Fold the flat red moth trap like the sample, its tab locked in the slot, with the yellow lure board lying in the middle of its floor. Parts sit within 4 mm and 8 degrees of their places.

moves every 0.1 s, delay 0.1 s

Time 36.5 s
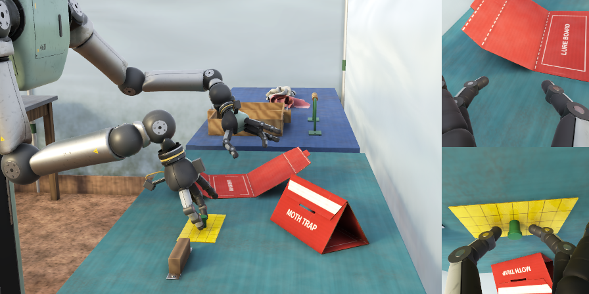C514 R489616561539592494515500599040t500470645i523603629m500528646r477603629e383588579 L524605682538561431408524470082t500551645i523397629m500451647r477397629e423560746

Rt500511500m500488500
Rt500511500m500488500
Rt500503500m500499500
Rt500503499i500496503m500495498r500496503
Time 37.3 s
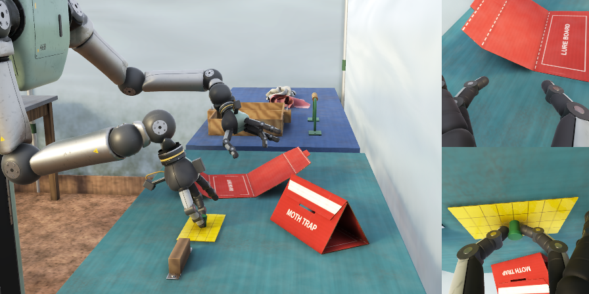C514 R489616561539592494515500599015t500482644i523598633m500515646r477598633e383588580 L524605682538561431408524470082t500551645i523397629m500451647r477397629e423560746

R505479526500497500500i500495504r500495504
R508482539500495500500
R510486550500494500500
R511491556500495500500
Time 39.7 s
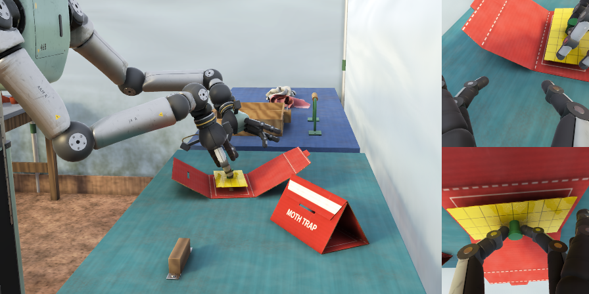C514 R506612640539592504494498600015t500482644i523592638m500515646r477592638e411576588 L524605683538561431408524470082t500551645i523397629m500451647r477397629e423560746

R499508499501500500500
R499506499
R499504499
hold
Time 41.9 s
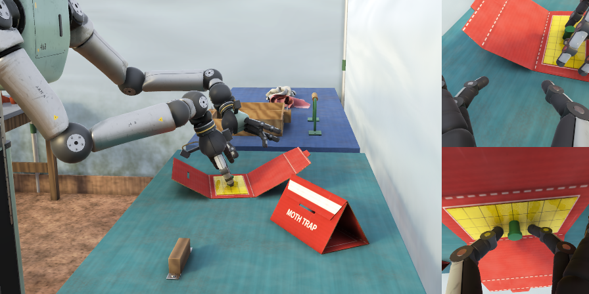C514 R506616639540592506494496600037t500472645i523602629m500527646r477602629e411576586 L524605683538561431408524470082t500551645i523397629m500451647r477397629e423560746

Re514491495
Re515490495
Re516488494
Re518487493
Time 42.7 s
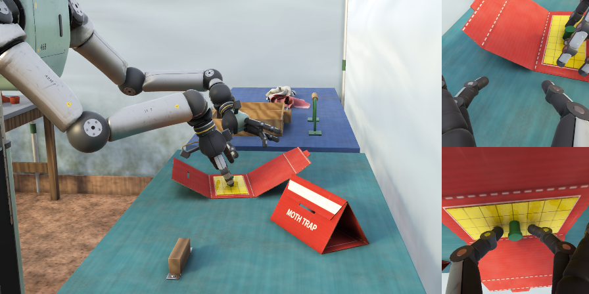C514 R506616639540591506494496600037t500472645i523603629m500527646r477603629e423568579 L524605682538561431408524470082t500551645i523397629m500451647r477397629e423560746

Re522478489
R499498498e521476489
Re521474490
Re520473491
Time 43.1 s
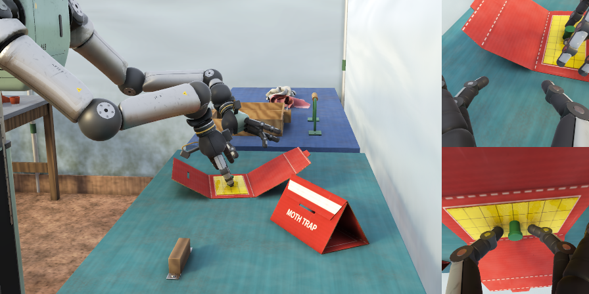C514 R506616640540591506494496600037t500472645i523603629m500527646r477603629e432559574 L524605682538561431408524470082t500551645i523397629m500451647r477397629e423560746

R499499499e519472492
Re518471494
R500498499e517471496
Re516470498
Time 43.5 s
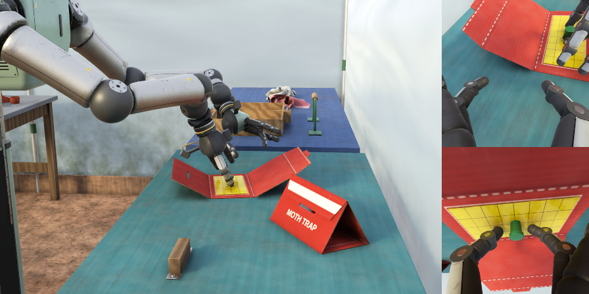C514 R506616639540592506494496600037t500472645i523603629m500527646r477603629e440547570 L524605683538561431408524470082t500551645i523397629m500451647r477397629e423560746

R499497498e515470499
R499489498500501500500e512474500 L499499496499499500500
R498479499e508481499 L499500493499498501500
R495467500501501500500e506484496 L498500490498496501500
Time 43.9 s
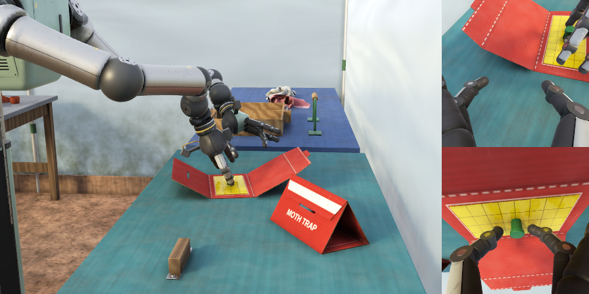C514 R506615639540592506494496600037t500472645i523603629m500527646r477603629e446535569 L524605682539561431408524470082t500551645i523397629m500451647r477397629e423560746

R493460499504502500500 L498501488498495501500
R491459498515509498500 L498503486498494502500
R489461497527517497500 L499503483497493502500
R488465495533520498500 L498505482496492502500
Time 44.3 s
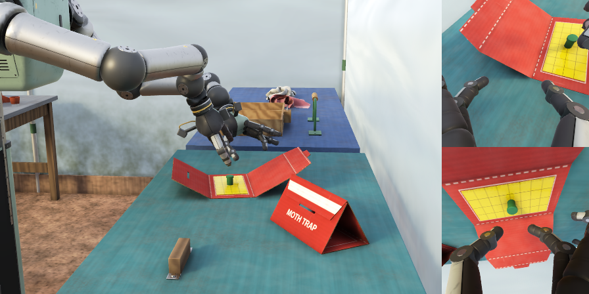C514 R504599640542590513500486599037t500472645i523603629m500527646r477603629e446530562 L524606677542560432410521463082t500551645i523397629m500451647r477397629e421563743

R488465496535520500500e468527451 L498506482495492503500
R489468497535518502500 L498508485495492503500
R490471498536516504500 L499509488496492502500
R491475498536514506500 L498509490496492502500
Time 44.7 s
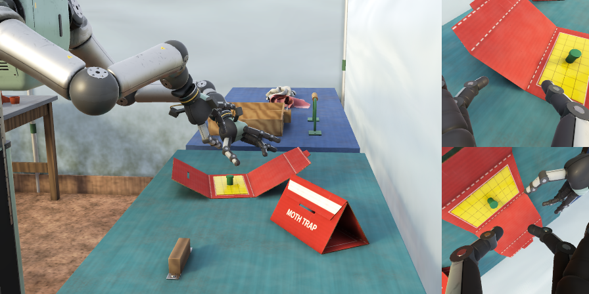C514 R499584638550576541527441576037t500472645i523603629m500527646r477603629e434540541 L524609670547557433414514451082t500551645i523397629m500451647r477397629e417568739

R492480497535513507500 L499508491496493502500
R494485497532511508500 L499509493
R496490497529508508500 L499508494499498500500
R498494498525505508500 L499507496
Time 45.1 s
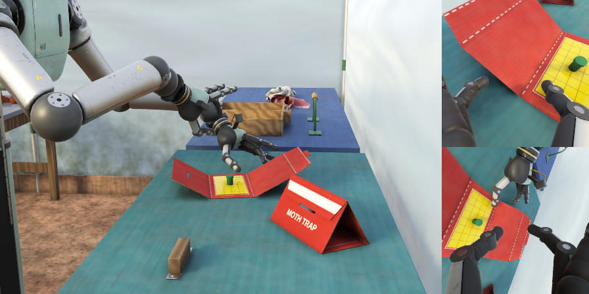C514 R496575638554555564546417533037t500472645i523603629m500527646r477603629e418551530 L523613667552555435418508443082t500551645i523397629m500451647r477397629e414572735

R499497499520503507500 L499506498
R501500500514502505500 L499504499500500500500
R503503500509502503500 L499503499
R502502500505501501500
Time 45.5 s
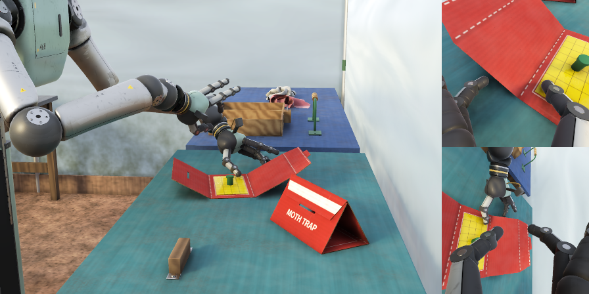C514 R496573638552540575556417505037t500472645i523603629m500527646r477603629e409557528 L524615665552555435419508442082t500551645i523397629m500451647r477397629e414573734

hold
hold
hold
hold
hold
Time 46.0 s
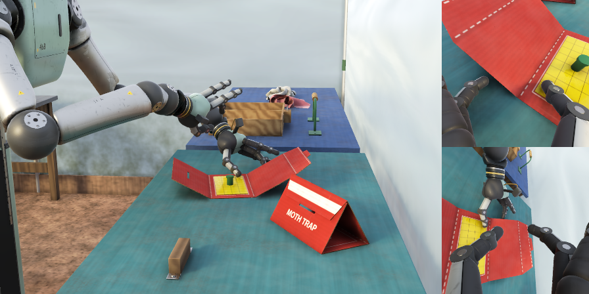C514 R497573638553537577557418501037t500472645i523603629m500527646r477603629e408558528 L524616665552555434419507442082t500551645i523397629m500451647r477397629e414573734

R499499501
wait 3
Rt500503500m500497500 L499503499t500500499
Rt500504500m500495500 L499504498501501499500
L500503496502506499500
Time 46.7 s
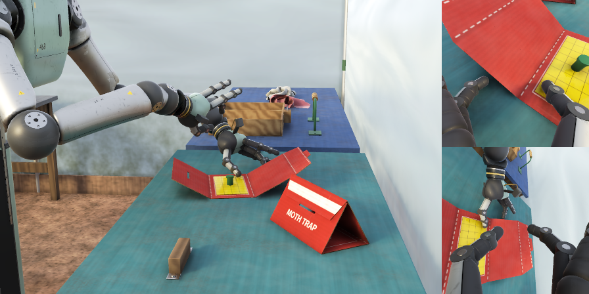C514 R497573638553537577556417501035t500473645i523603629m500526646r477603629e408559529 L524616665552555434419507442082t500551645i523397629m500451647r477397629e414573733

Rt500500501m500499500 L502502495502512497500
Rt500507498i500498502m500490497r500498502 L503501495502516493500
Rt500501500i500501500m500499500r500501500 L501499495502516489500t500501501
Rt500504499i500499500m500495499r500499500 L497498496502512483500t500501501
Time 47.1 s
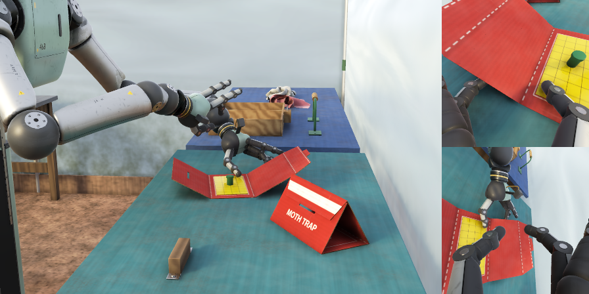C514 R497573638553537576557418501024t500477644i523602630m500519645r477602630e408559529 L525615663543552426410514458082t500550644i523397629m500451647r477397629e421570733

Rt500510498i500497502m500487496r500497502 L494496498501507478500
Rt500500501i500500499m500499500r500500499 L491496499501505475500
Ri500502498m500505502r500502498 L491496498501504474500t500502501
Ri500505495r500505495 L492497498502506474500m500501500
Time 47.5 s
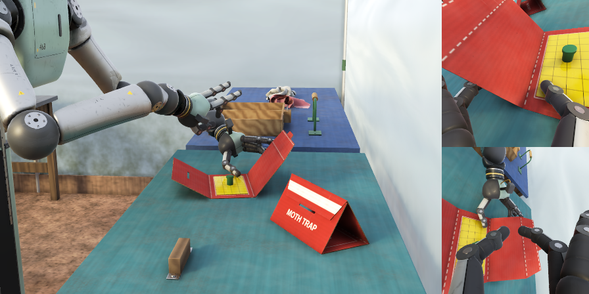C514 R497573638553537577556417501012t500482643i523597634m500512643r477597634e408559529 L523612662548540422414537466080t500549645i523397629m500451647r477397629e417571735

L492497497502508475500t500504501
L493497497502511477500t500505500
L493497496502513478500t500506500
L494498495501516480500
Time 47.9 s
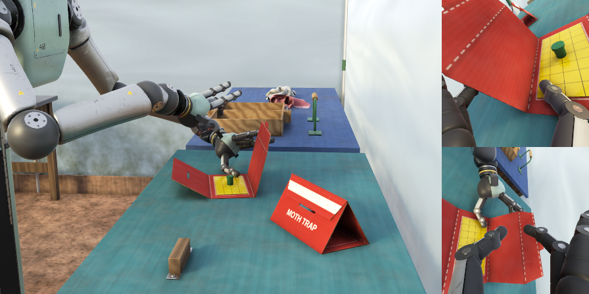C514 R497573638553537577556417501025t500478645i523598634m500520647r477598634e408559529 L520609661549521415431568477079t500547646i523397629m500451647r477397629e413572737

L494498495501519482500t500507499
L495499494502520484500t500508499
L495498494504521485500t500509499i500501501
L494498494506522486500
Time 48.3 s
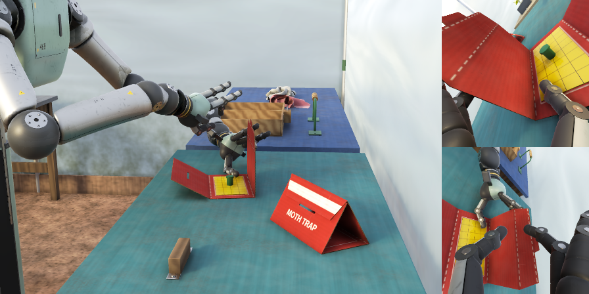C514 R497573638553537576556417501025t500478645i523598634m500521647r477598634e408559529 L518608659532512406444583491078t500547645i523396628m500451647r477397629e426565737

L495499494507521487500t500509499i500502502
L495498494508521487500t500510499
L495498494509521487500i500502502
L495498494510519487500i500501501
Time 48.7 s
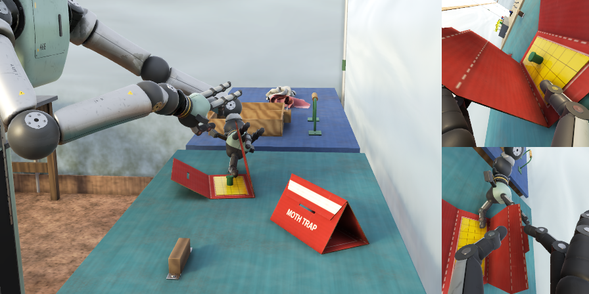C514 R497573638553537576556417501025t500478645i523598634m500521647r477598634e408559529 L516607656505516401462591513079t500548645i523397629m500451647r477397629e446549728

L495498495511516488500t500511498i500500499
L494499496509512490500i500502501
L495500498507507492500i500503502
L496501499505504495500t500509499i500504503
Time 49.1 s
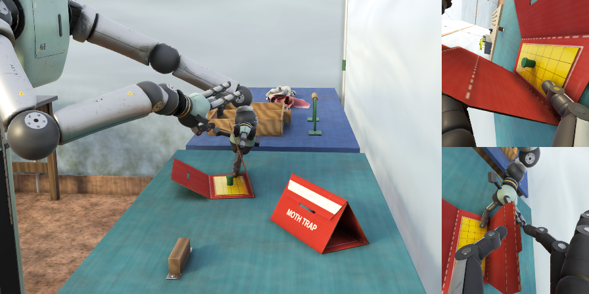C514 R497573638553537577556417501025t500478645i523598634m500521647r477598634e408559529 L513606653485530406484593533082t500551645i523401632m500451647r477397629e455538722

Li500499499
Li500495496
Li500493494
hold
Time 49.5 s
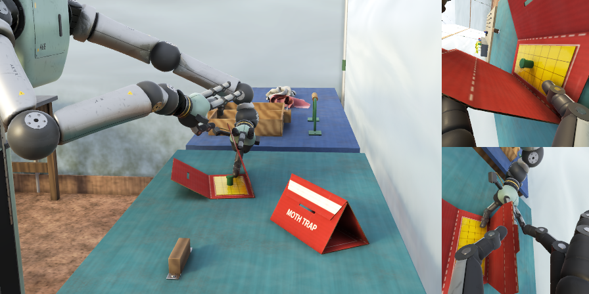C514 R497573638553537577556417501025t500478645i523598634m500521647r477598634e408559529 L513606653483533407487593536082t500551644i523404635m500451647r477397629e456537722

Rt500506500i500504496m500494500r500504496 Li500496496
Lt500508500i500496496
Rt500505500 Li500497498
Lm500499500
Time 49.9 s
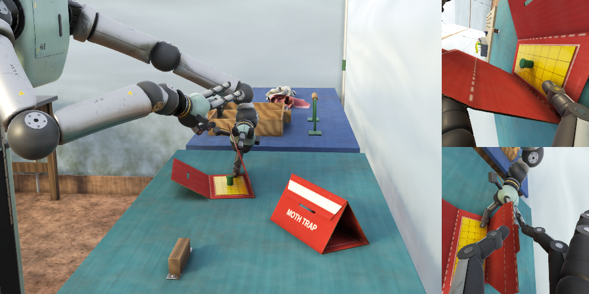C514 R497573638553537577556417501016t500482645i523597634m500516647r477597634e408559529 L513606653483534407487593536082t500551645i523402634m500451647r477397629e456537722

Li500496496
Li500496497
Lt500508499
hold
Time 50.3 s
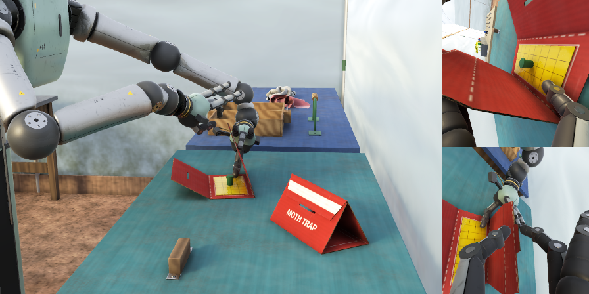C514 R497573638553537577556417501013t500483645i523597634m500515647r477597634e408559529 L513606653483534407487592536083t500551645i523399630m500451647r477397629e456537722

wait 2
R504501500500501501500 L497502500m500500499
R509503500 L497503500
R512504501499501502500 Lt500508499m500501500
R512504501499501504500 Lt500508499
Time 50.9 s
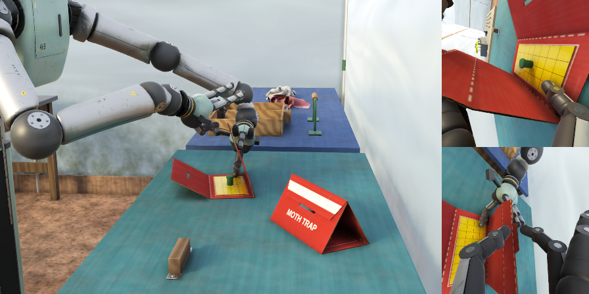C514 R500574638553538576558418500013t500483645i523597634m500515647r477597634e409559530 L513606653484534407487592536082t500550645i523398629m500450646r477397629e456537722

R511504501499502507500
R510505500498502508500
R508507500499501503500e510496504
R506509500501499496500
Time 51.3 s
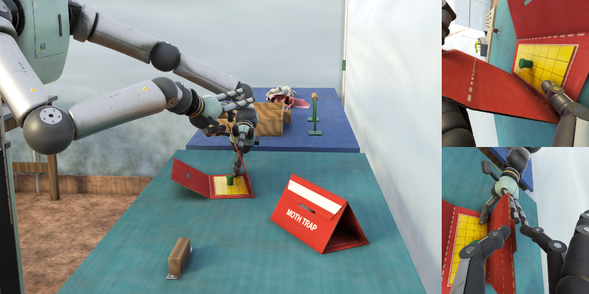C514 R505577639551544574565424501013t500483645i523597634m500515647r477597634e414557533 L513606653484534407487592536082t500550645i523398629m500450646r477397629e456537722

R503507499502498490500
R502504499502498487500 Lt500509499
R501502499502498485500 Lm500502500
R501502499502497484500 Lt500509499
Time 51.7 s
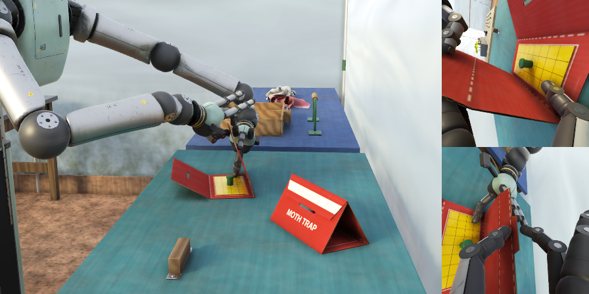C514 R506580639555534576553415500013t500483645i523597634m500515647r477597634e412559533 L513606653484534407487592536082t500550645i523398629m500450646r477397629e456537723

R501503499502497485500
R501503499502497486500 Lt500510500m500502501
R501502500502497485500t500501500
R501502500502497485500
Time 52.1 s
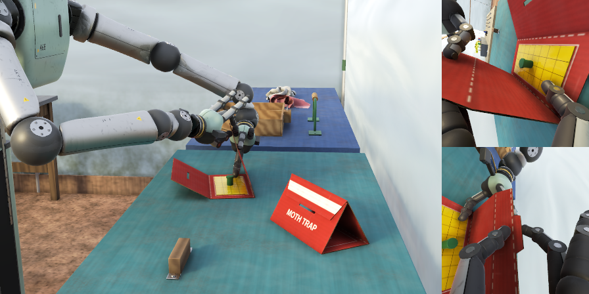C514 R507580638557519580532405500013t500484645i523597634m500515647r477597634e407563533 L513606653484534407487592536082t500550645i523398629m500451647r477397629e456537722

R500501500502497485500
R500501500502497485500m500498500 Lt500509499m500502500
R500501500502498485500m500497499 L497503500
R499501500502498484500m500495498
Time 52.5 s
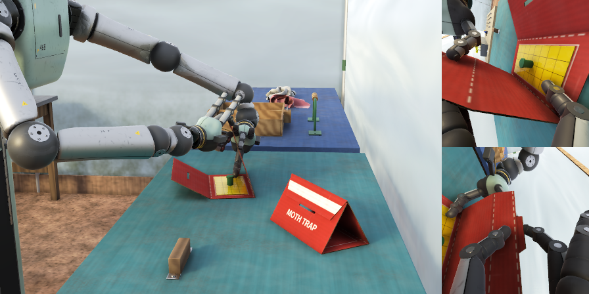C514 R507581638555505583511401498015t500484645i523597634m500517648r477597634e405565534 L513606653483534407486592536082t500551645i523397629m500451647r477397629e456537722

R499501500501498484500m500493497
R499501500501499485500m500492496 Lt500509498m500503500
R500501500501500484500
R500502501501500484500
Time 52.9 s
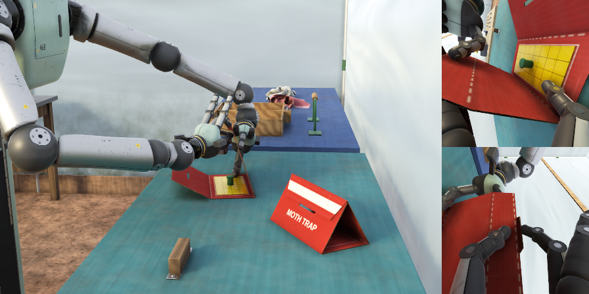C514 R506582638553491584489401497012t500484645i523597634m500514646r477597634e404567536 L513606653483533407486592536082t500551645i523397629m500451647r477397629e456537722

R500504501501500485500
R500505500501500487500
R501506500
R503507501500501499500t500497501i500501500m500503502r500501500
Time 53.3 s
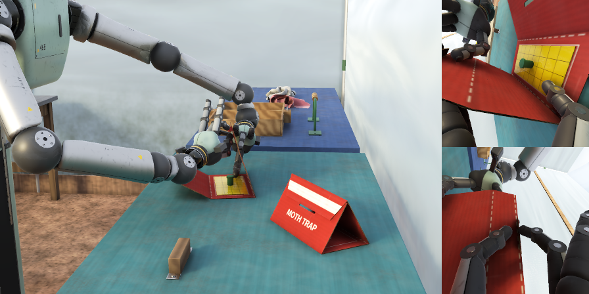C514 R505584638550480584469405495008t500486644i523597634m500513645r477597634e405569540 L513606653483533407487592536082t500551645i523397629m500451647r477397629e456537722

R503507500499501506500t500494502m500504503
R503505500499500512500t500491503
R503502500499500515500t500490502m500501502
R503501501499500514500t500491502m500498500
